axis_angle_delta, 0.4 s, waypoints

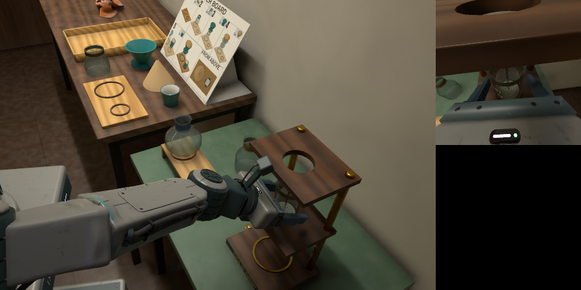R 668 -39 939, 84 22 -50, 26 -96 1, 80. Base. Camera 421 -467 1507, 15 73 -67, 99 -16 5

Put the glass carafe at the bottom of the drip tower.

position: -5.5 -1.0 0.6
